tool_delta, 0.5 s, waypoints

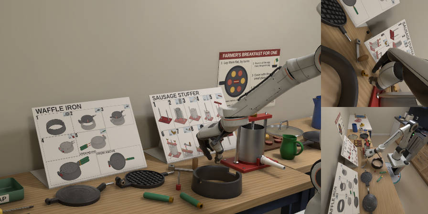R 236 636 1774, 23 90 37, -68 -12 72, 6, tips 21 47 177, 22 85 178, 9 62 105, -14 57 94, -31 55 85. Base. Camera 691, 1 24 97, 100 -4 0

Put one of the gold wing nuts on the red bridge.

R512498527500499499501t500500500i499501500m500500500r500500500l500500500 B500500500
